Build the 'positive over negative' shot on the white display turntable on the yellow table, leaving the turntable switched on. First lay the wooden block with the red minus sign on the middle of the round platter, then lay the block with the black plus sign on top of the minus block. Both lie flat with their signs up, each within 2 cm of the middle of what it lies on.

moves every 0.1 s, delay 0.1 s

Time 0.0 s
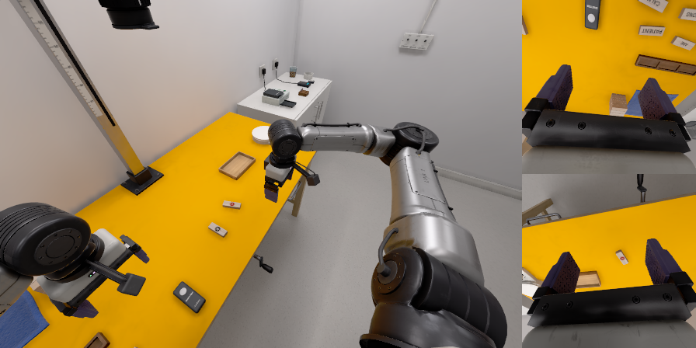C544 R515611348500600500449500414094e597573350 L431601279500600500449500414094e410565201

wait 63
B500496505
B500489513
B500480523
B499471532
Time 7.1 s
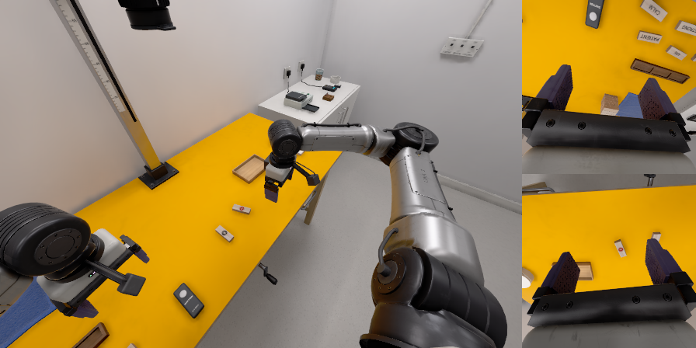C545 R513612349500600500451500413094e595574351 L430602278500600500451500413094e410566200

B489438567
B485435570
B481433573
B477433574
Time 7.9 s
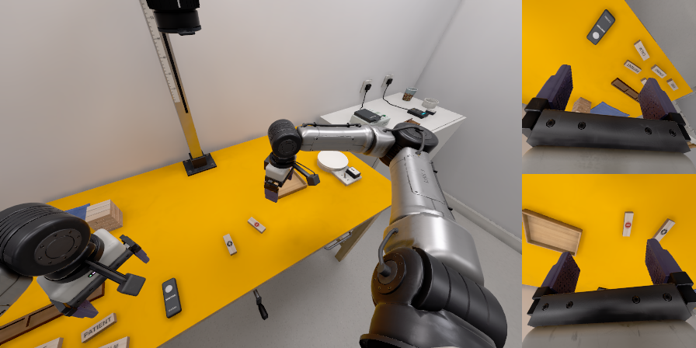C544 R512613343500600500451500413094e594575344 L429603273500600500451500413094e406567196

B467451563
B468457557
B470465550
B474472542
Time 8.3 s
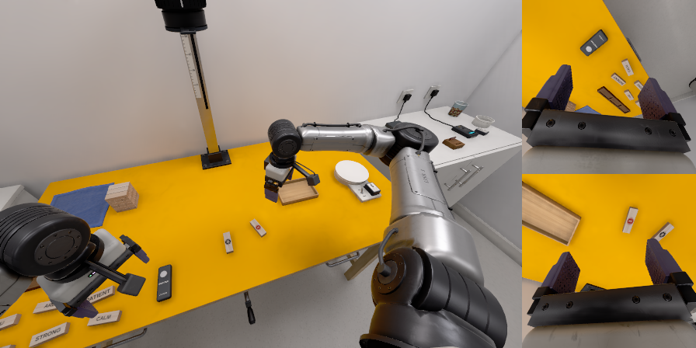C545 R515613347500600500452500413094e596575351 L432603277500600500451500413094e410566199

B479478534
B484484526
B490491516
hold
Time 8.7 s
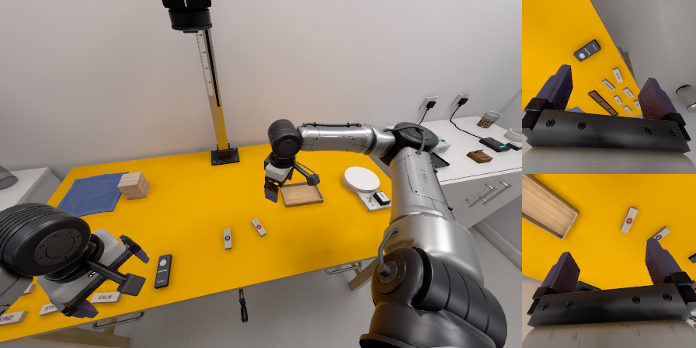C545 R518613350500600500451500413094e599576354 L435603280500600500451500413094e415567201

hold
hold
hold
hold
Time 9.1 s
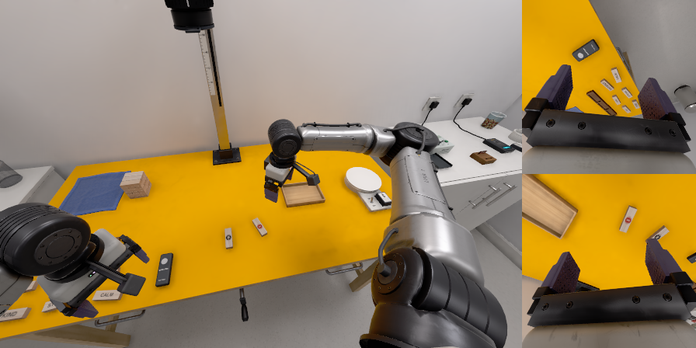C545 R518613350500600500451500413094e599576354 L434603280500600500451500413094e415567201

hold
hold
hold
hold
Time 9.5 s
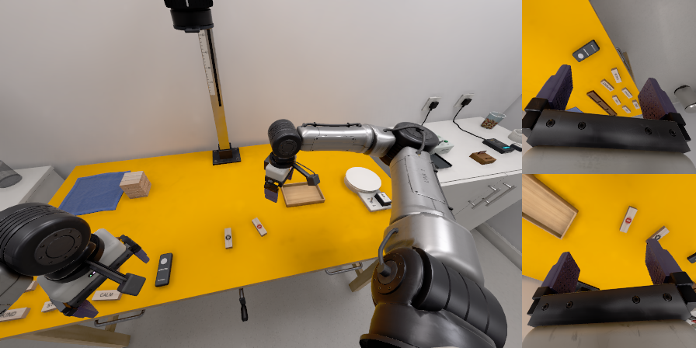C545 R511612343500600500449500414094e592574346 L427602275500600500449500414094e406566197

hold
hold
hold
hold
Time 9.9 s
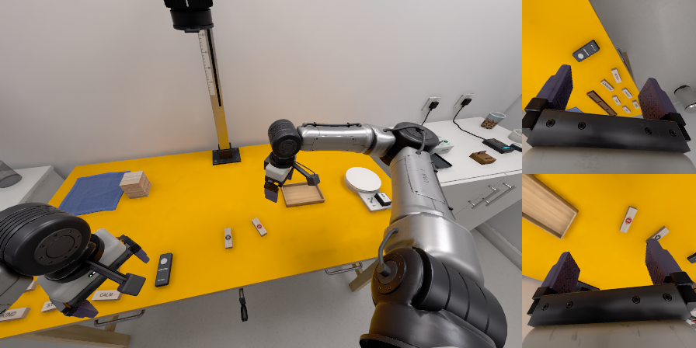C545 R517611343500600500450500414094e598573346 L433600274500600500450500414094e412564195

hold
hold
hold
R499502500500501500466
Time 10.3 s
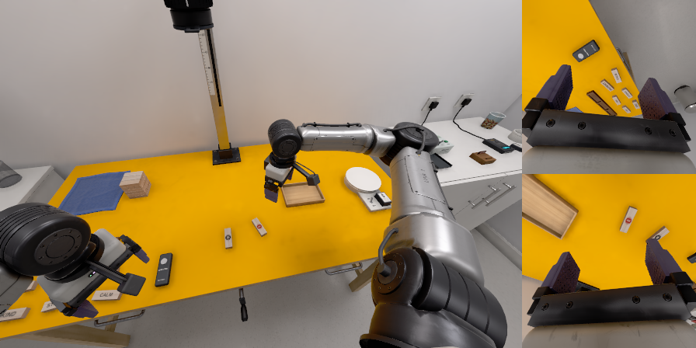C545 R517611343500600500450500414094e598573346 L433600274500600500450500414094e412564195

R495513498500505500500
R489525496500510500500
R483537494500513500500
R480544494500514500500
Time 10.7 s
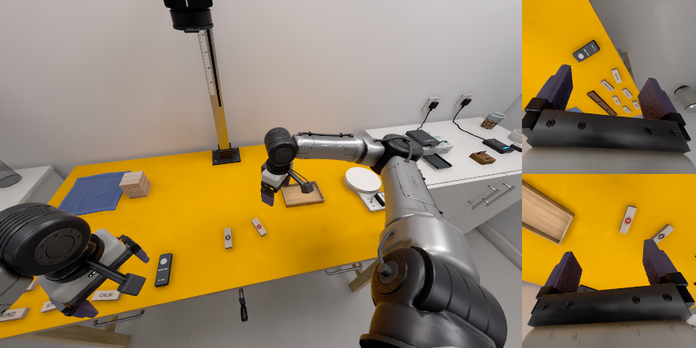C545 R510621345500600500442500418083e592585351 L430603276500600500451500413094e410567198

R480548494500514500500
R481548494500513500500
R482548494500513500500
R483546494500513500500
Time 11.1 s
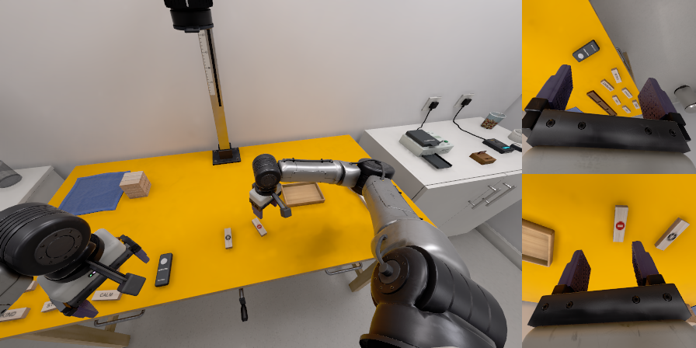C545 R505638339500600500426500432060e587602345 L433600274500600500450500414094e412564195

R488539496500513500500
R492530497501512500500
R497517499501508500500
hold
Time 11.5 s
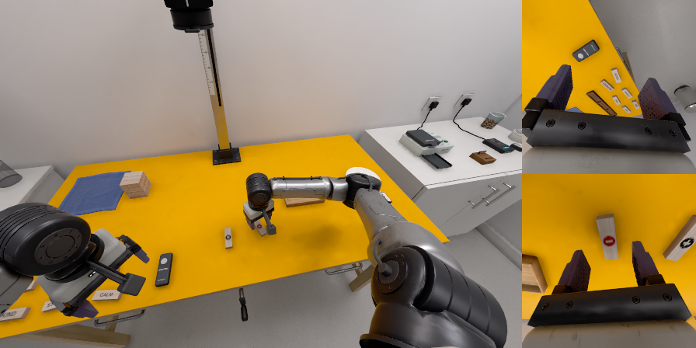C545 R495653338500600500416500446060e576615342 L427602275500600500449500414094e406566197

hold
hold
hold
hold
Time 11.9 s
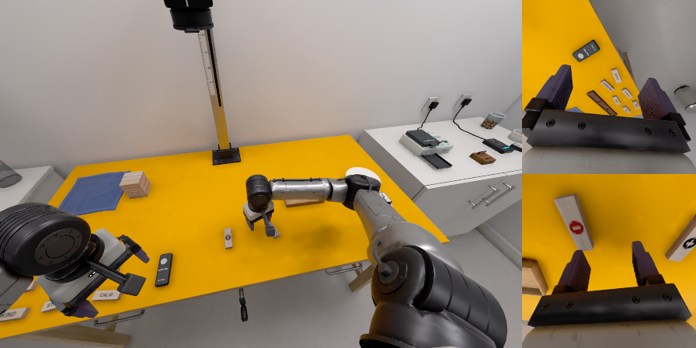C545 R497656341500600500415500447060e578618346 L430603276500600500451500413094e410567198

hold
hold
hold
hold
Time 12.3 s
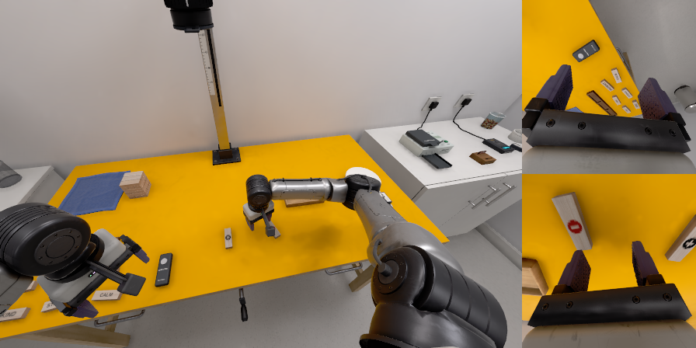C545 R501653337500600500415500448060e582615341 L433600274500600500450500414094e412564195

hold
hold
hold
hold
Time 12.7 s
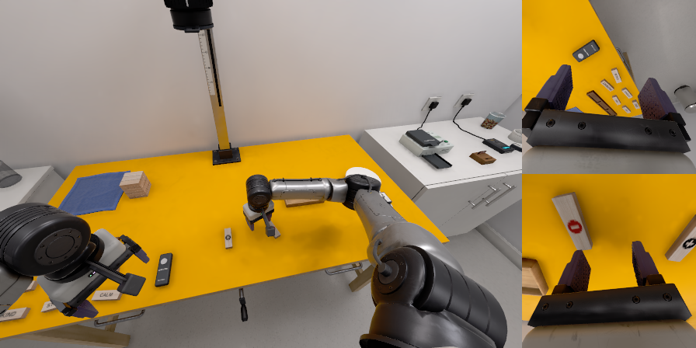C545 R501653337500600500415500448060e582614341 L433600274500600500450500414094e412564195

hold
R502501500500500500490
R514503498
R527507496
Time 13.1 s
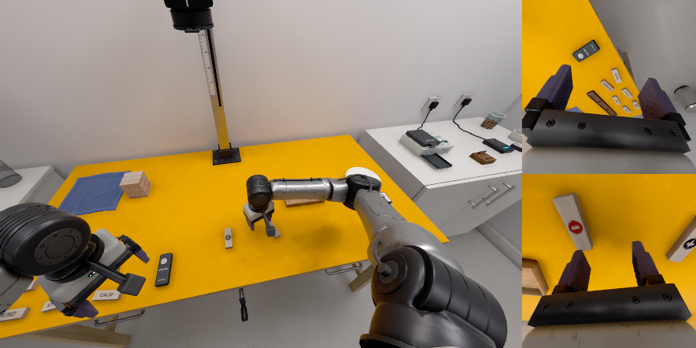C545 R502654337500600500415500448060e582614341 L433600274500600500450500414094e412564195

R532513495499501500500
R527518496
R514519497
R504515499
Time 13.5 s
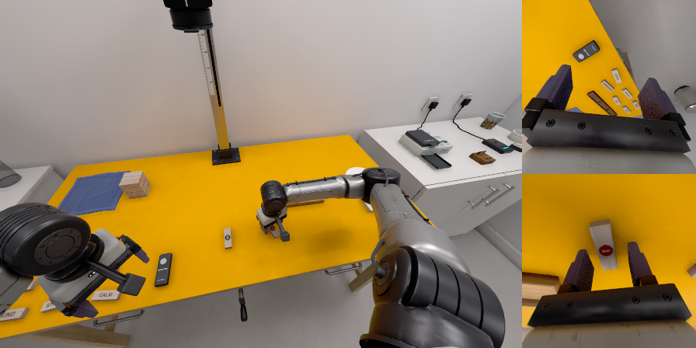C545 R513660336500600499414500448050e593606341 L433600274500600500450500414094e412564195

R499509499
R500503500
hold
R500500500500500500464
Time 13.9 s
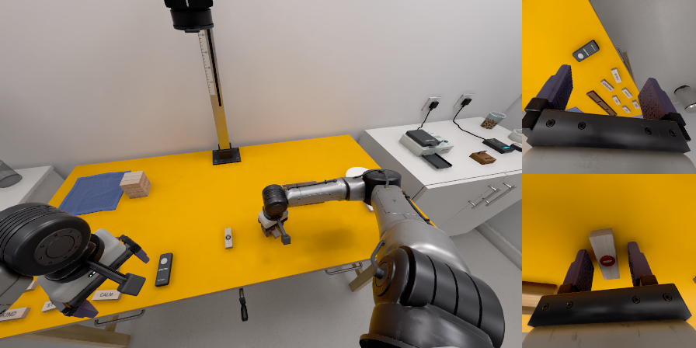C545 R507664336500600499414500449050e588608340 L427602275500600500449500414094e406566197

R500500500
hold
hold
R500500500
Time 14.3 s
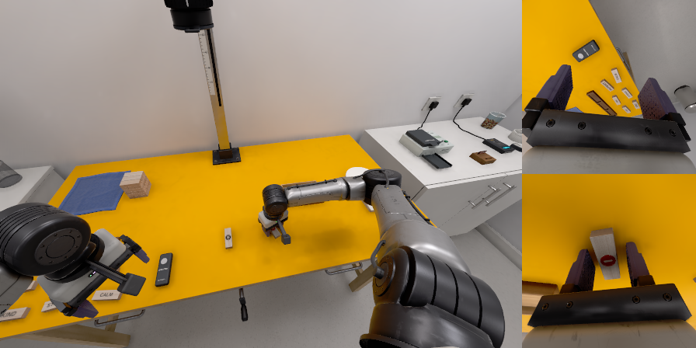C545 R513663335500600499414500448042e595607340 L433600274500600500450500414094e412564195

hold
hold
hold
hold
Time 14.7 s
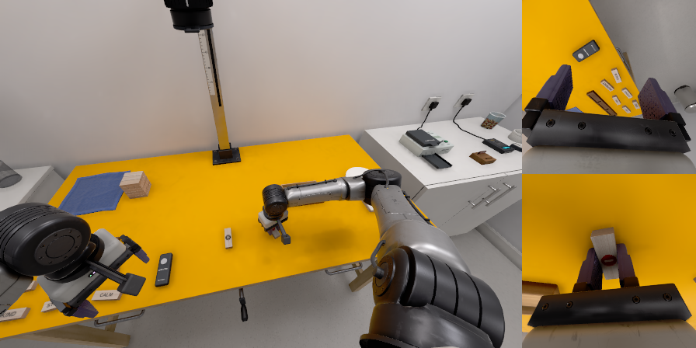C545 R513663335500600499414500448023e594607340 L433600274500600500450500414094e412564195

hold
hold
R501486500
R503471501
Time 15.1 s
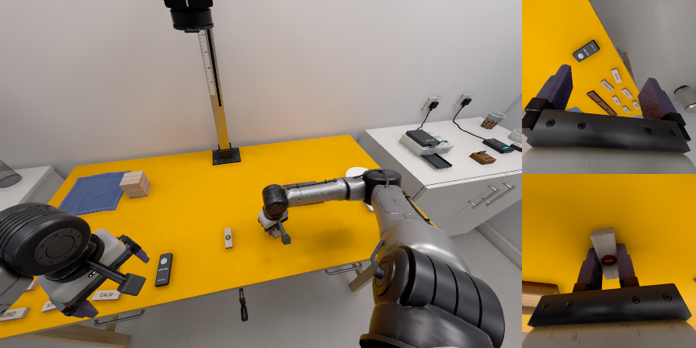C545 R513663335500600499414500448023e594607340 L433600274500600500450500414094e412564195

R511461508
R520461513
R524471514500500500500
R522483512e497399508
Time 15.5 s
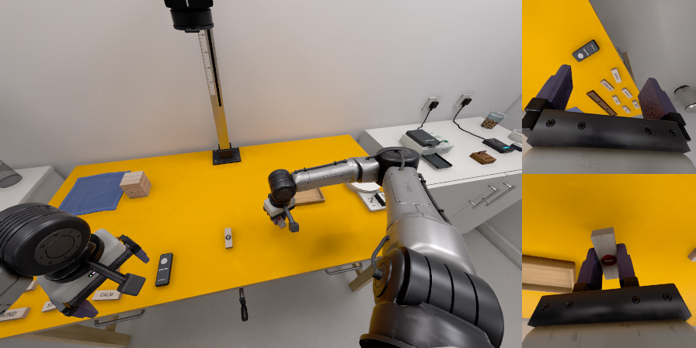C545 R513648340500600500414500449023e593591344 L427602275500600500449500414094e406566197

R520489512e493417500
R523490514e499436492
R533493519
R543494524
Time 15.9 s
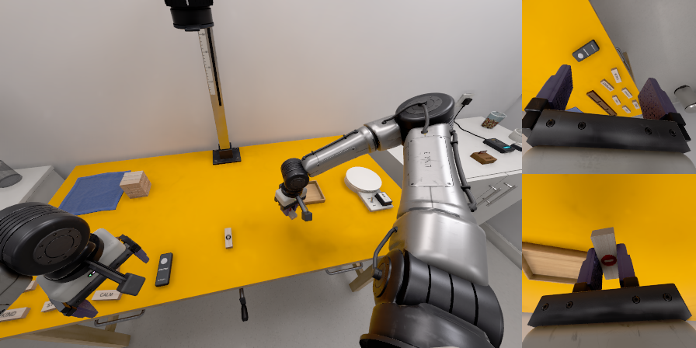C545 R530645351500600499415499447023e598557352 L435603280500600500451500413094e415567201

R547496527
R546498527
R546500526
R546501526
